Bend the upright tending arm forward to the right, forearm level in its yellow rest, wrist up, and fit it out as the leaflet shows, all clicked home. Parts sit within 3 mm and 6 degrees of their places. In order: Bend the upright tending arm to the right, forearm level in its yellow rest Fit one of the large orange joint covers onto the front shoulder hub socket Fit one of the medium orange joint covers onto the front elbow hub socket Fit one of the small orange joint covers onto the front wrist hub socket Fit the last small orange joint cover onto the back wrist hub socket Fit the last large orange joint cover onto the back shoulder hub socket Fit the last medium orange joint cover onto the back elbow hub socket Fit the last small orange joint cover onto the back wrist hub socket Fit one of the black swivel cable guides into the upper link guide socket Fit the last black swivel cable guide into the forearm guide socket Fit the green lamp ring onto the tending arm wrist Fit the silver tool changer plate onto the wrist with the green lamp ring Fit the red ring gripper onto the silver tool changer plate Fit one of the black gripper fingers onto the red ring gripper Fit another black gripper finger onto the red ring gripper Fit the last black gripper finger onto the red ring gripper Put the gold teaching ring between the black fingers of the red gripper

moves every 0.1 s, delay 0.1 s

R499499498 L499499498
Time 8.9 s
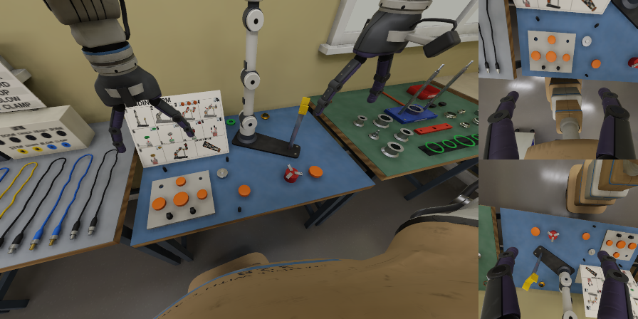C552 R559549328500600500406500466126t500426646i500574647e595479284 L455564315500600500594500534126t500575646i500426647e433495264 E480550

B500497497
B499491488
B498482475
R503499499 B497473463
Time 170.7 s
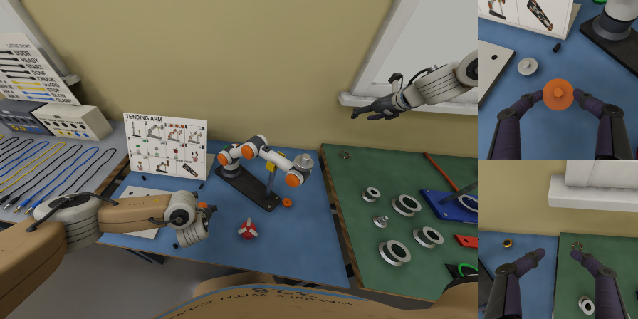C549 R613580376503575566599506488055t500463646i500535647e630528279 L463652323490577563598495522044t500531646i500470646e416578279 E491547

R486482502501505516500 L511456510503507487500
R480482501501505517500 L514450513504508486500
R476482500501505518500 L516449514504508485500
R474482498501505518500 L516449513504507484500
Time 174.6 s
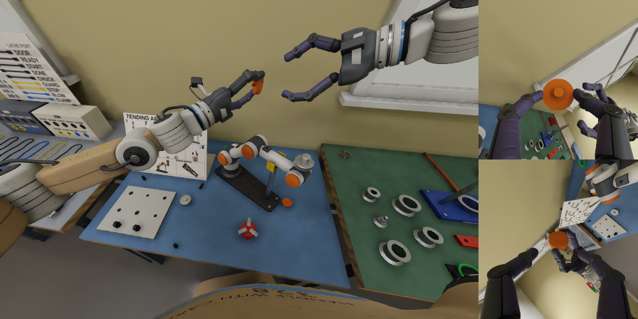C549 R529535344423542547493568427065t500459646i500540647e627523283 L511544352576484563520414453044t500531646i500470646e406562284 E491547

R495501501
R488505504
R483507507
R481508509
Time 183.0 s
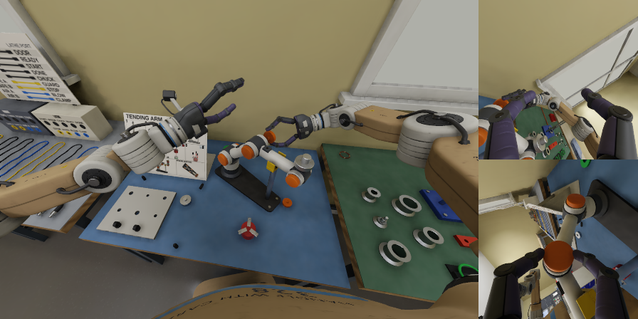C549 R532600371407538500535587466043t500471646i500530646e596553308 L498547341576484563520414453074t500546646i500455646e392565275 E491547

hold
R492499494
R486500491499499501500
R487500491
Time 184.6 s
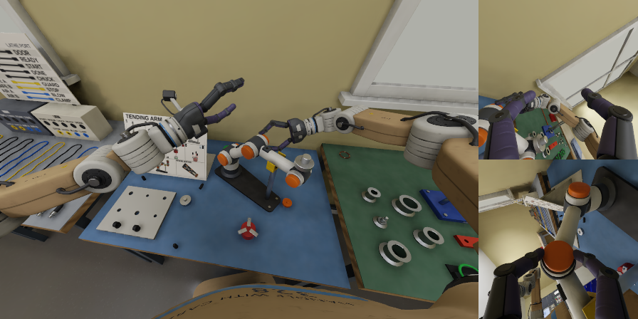C549 R525601366407536499534587465043t500471646i500530646e599552306 L498547341576484563520414453074t500546646i500455646e392565274 E491547

R499498498
R501498499
R501498500
hold
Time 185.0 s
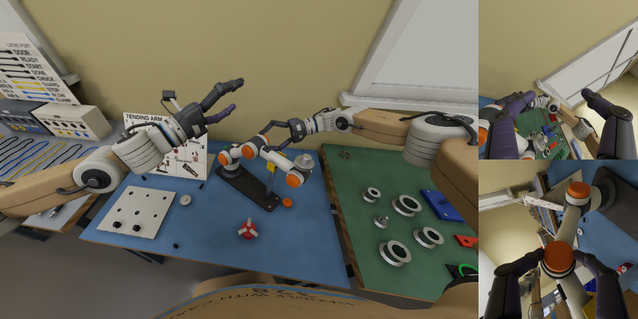C549 R525601367407536498535587465043t500471646i500530646e598553307 L498546341576483563520414453074t500546646i500455646e392565275 E491547

hold
Rt500512497i500482495
Rt500504499i500494499
Rt500499500i500501500
Rt500497500i500503500
Rt500495500i500505500
Rt500488500i500511500
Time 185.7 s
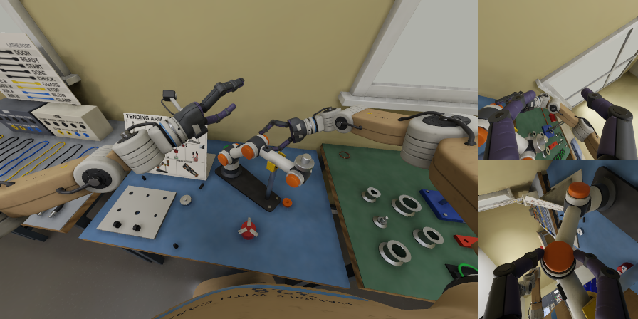C549 R526601367407536498535587465047t500469646i500532646e598553307 L498547341576484563520414453074t500546646i500455646e392565275 E491547

Rt500490500i500508500
Rt500494500
hold
hold
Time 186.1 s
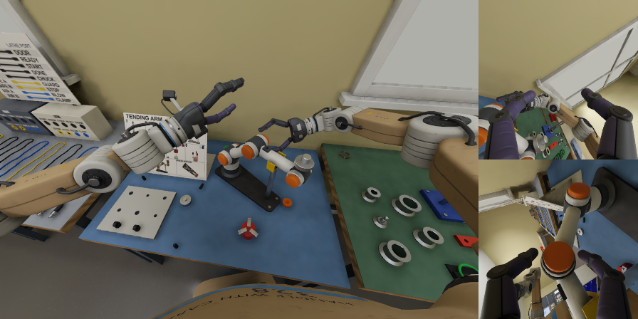C549 R526601367407536498534587465066t500459646i500541646e598553307 L498547341576484563520414453074t500546646i500455646e392565275 E491547

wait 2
R500498498
R503497500
R507497502
R508496503
R508496503
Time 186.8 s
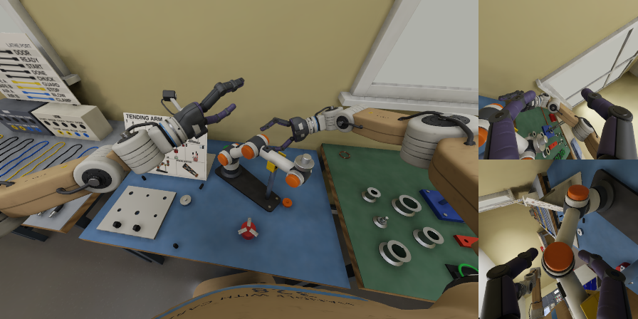C549 R528601368407536498534587465066t500459646i500541646e597553308 L498547341576484563520414453074t500546646i500455646e392565275 E491547

R509498502499500499500
R510501501498501498500
R510507499495503496500
R509513496492505494500
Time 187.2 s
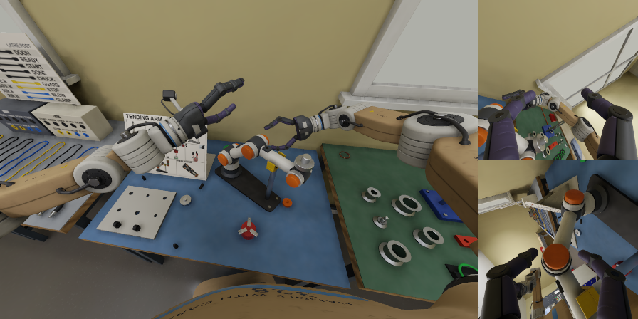C549 R533602370408539499536585461066t500459646i500541646e596553308 L498547341576484563520414453074t500546646i500455646e392565275 E491547

R509519493490506491500
R508523490489507489500
R508525487488507488500
R509528484488507488500
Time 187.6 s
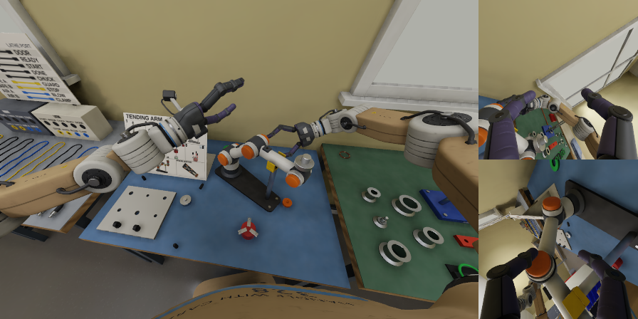C549 R537613367414552500543571444066t500459646i500541646e599551307 L498547341576484563520414453074t500546646i500455646e392565275 E491547

R509529483488506487500
R509530481488506486500
R510529480489506486500
R511529479490506486500
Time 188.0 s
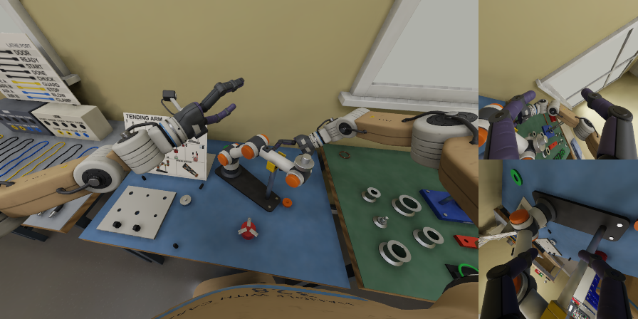C549 R542627359426567497548551429066t500459646i500541646e600551306 L498547341576484563520414453074t500546646i500455646e392565275 E491547

R513529477490506486500
R514530476489505486500
R515530476489504485500
R515529475490504484500
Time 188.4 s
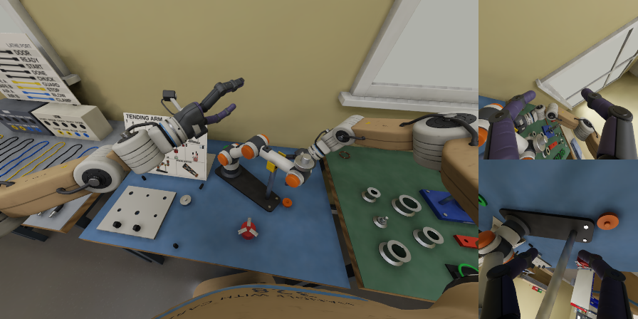C549 R548641350441580491551528419066t500459646i500541646e600552307 L498547341576484563520414453074t500546646i500455646e392565275 E491547

R517528474491504484500
R517527474491504485500
R516523476492503486500
R513517481494502489500
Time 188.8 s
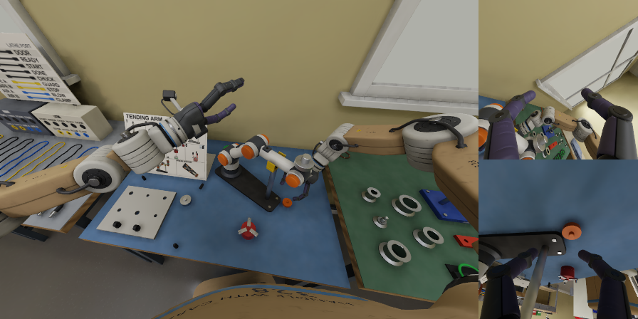C549 R556653339458589483549506413066t500459646i500541646e598554307 L498547341576484563520414453074t500546646i500455646e392565275 E491547

R507509489497501493500
R502502495499500497500
hold
hold
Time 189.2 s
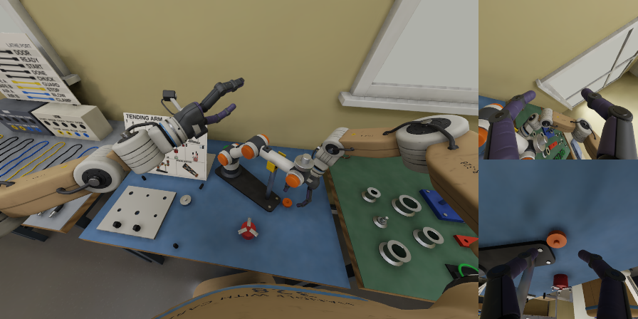C549 R558656337464591480549501413066t500459646i500541646e596555307 L498547341576484563520414453074t500546646i500455646e392565275 E491547

hold
hold
hold
R500499499
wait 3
R497506499500500501500t500502500i500497500
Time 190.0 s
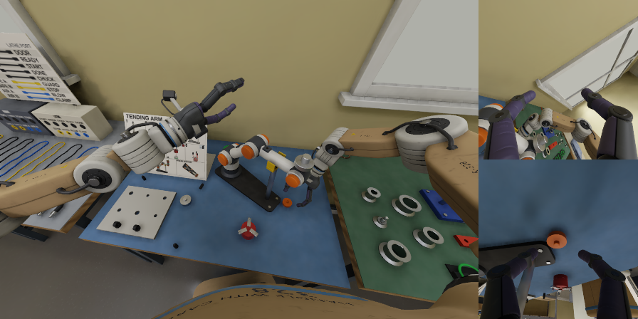C549 R558656337464591480549501413066t500459646i500541646e596555307 L498547341576484563520414453074t500546646i500455646e392565275 E491547

R496514500499500501500t500507499i500489499
R496516499t500503500i500496500
R496514498t500509499i500488499
R497512497t500500501i500502501
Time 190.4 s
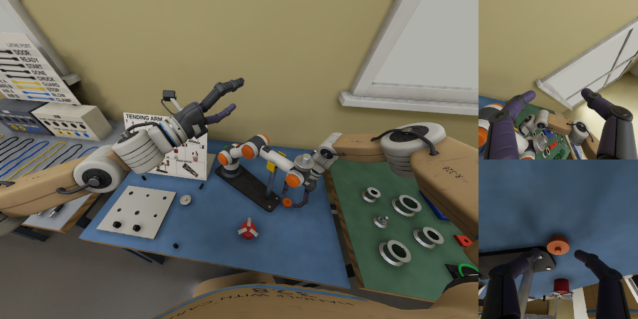C549 R557663337463590479549500413054t500464646i500534646e591561308 L498547341576484563520414453074t500546646i500455646e392565275 E491547

R498510497
R499506498
Rt500499500
hold
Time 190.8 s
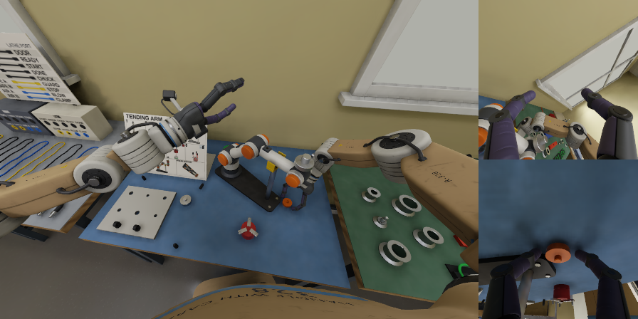C549 R557667337463590479549500413056t500464646i500536647e589564307 L498547341576484563520414453074t500546646i500455646e392565275 E491547

hold
R499498498t500505500i500495500
R498498499
R499498499500500501500t500505500i500495500
Rt500506500i500494500
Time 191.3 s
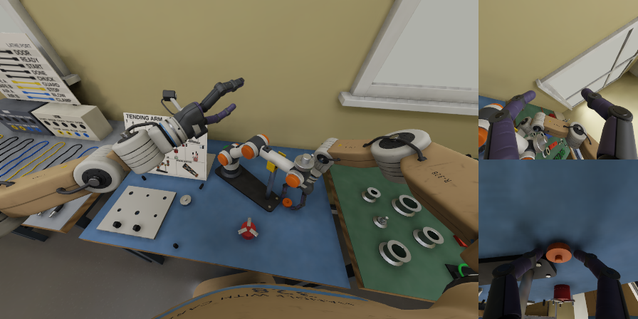C549 R556667337462590479549500413047t500468646i500532647e589564307 L498547341576484563520414453074t500546646i500455646e392565275 E491547

Rt500506500i500494500
Rt500506500i500494500
Rt500506500i500494500
Rt500504499i500495499
Rt500508497i500487496
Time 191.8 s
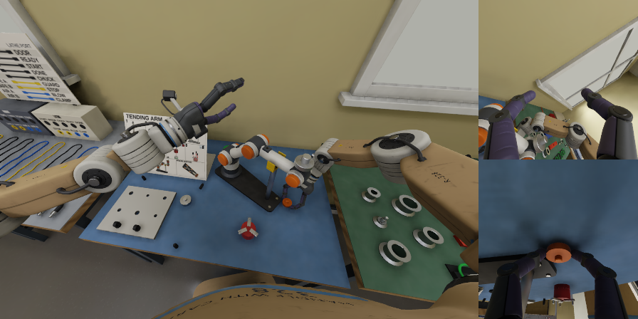C549 R556667337462590479549501413037t500474647i500528647e589564307 L498547341576484563520414453074t500546646i500455646e392565275 E491547

R499497498t500513495i500480493
R499492498i500479493
R499486498t500514496i500479493
R500483499
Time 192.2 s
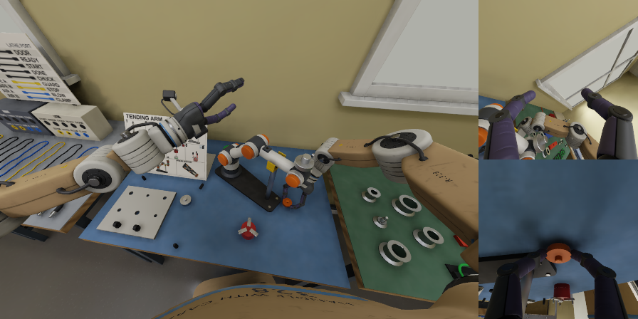C549 R556665337462590479549501413035t500475646i500526647e591562308 L498547341576484563520414453074t500546646i500455646e392565275 E491547

R500483499
R500482498
R500484498
R499490499
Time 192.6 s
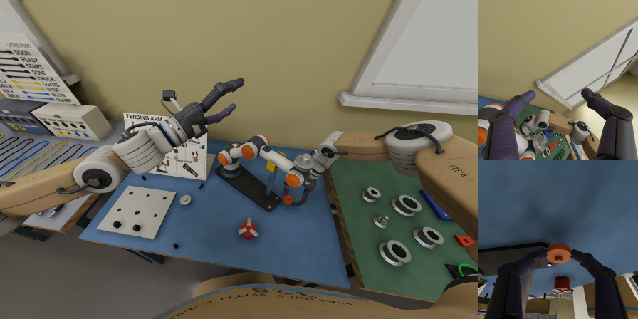C549 R556658337462590480549501413035t500475646i500526647e595557308 L498547341576483563520414453074t500546646i500455646e392565275 E491547

hold
R499497498
R500498498
R500496499 L498499498500501500500t500495500i500505500
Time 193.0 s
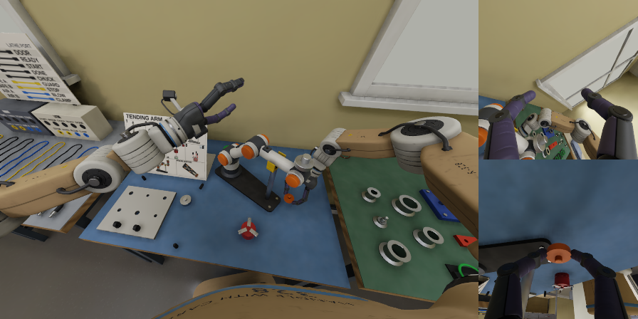C549 R556657337462590479549501413035t500475646i500526647e595556308 L498547341576484563520414453074t500546646i500455646e392565275 E491547

R501486500501499500500 L493501496498504500500
R502474502503498499500 L486505495495507499500t500495500i500505500
R502462506507496499500 L481516495491510499500t500495500i500505500
R501454512510494500500e513466497 L479526496488512499500t500495500i500505500
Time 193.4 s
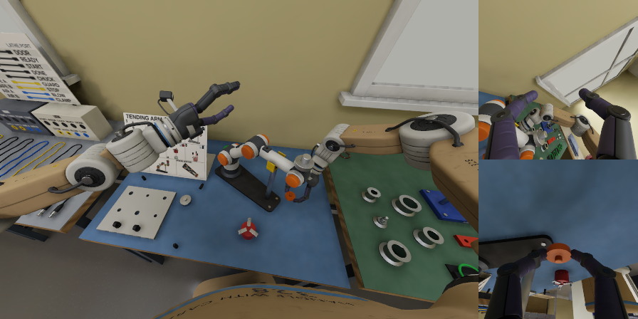C549 R557650338463591482551503414035t500475646i500526647e600549307 L494549340580486558516412456065t500541646i500459646e387563271 E491547

R500450517513491501500e511465495 L480527499485512499500t500497500i500505500
R498451520514490502500e509469496 L482521501484511500500t500498500i500502500
R497452523514489503500 L484515502483510500500t500495499i500507499
R495453524513489504500 L487511502482508500500t500499500i500501500
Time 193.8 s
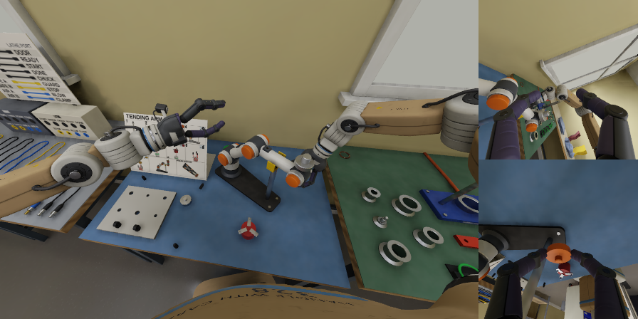C549 R557629347463593495561521424035t500475646i500526647e605534305 L486560340589497546509404475057t500537646i500464646e382561268 E491547

R493454523513489505500 L490506502482507500500
R491455523513488506500 L492502502482507500500i500497501
R489457521513488507500 L495497502482506500500
R487455521513488507500 L498493502482505499500
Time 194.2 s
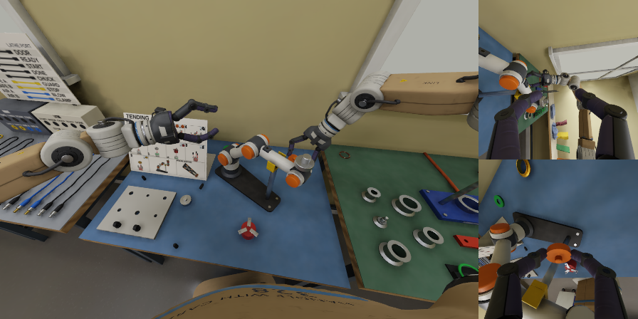C549 R553610358455589506571540441035t500475646i500526647e606527303 L482563341593507535507400501054t500536646i500465647e382556270 E491547

R485456518512489508500 L501487503482504499500
R482455515512489509500 L504480506482504499500
R479454511512490509500 L510470510482504499500
R477454506512490509500 L515462514483503499500
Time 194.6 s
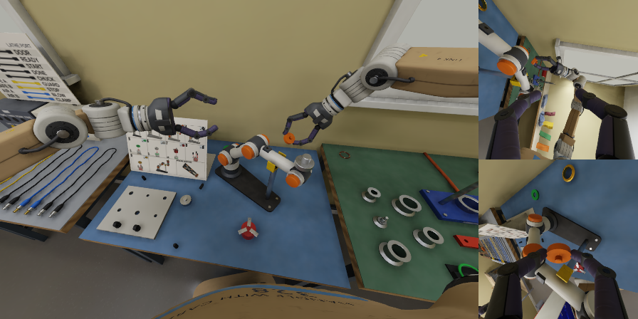C549 R546591366443581513573557463035t500475646i500526647e606521301 L484557343596513526506404528055t500536646i500464647e387549276 E491547

R474454501512491509500 L516460515486502500500
R472455498513492508500 L514466512490502500500
R470455493514492507500 L509479506
R470457489513492507500 L502493501
